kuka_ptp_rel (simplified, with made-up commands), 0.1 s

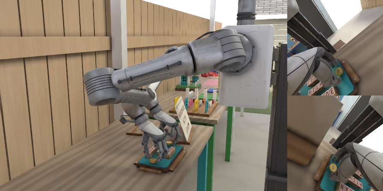R joints 74 39 -106 96 -65 67 57, 380 -111 52, 0 1 -100, -100 0 0, 38, tips 14 24 134, 26 78 136, 7 78 136, -11 44 71. L joints 67 39 -90 117 103 -78 -99, 378 99 53, 0 0 -100, 100 -9 0, 37, tips 14 -24 134, 26 -77 135, 7 -77 135, -11 -43 71. Torso joints 841. Base. Camera -23 1091 543, 40 -89 -21, -91 -41 -1

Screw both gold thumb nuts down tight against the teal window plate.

R: PTP_REL {A1 2.26, A2 -2.98, A3 -1.72, A4 0.41, A5 -2.93, A6 3.09, A7 -6.93}
R: GRIP(38.4)
L: PTP_REL {A1 -1.80, A2 3.18, A3 0.81, A4 2.09, A5 -2.02, A6 6.44, A7 9.62}
L: GRIP(37.3)
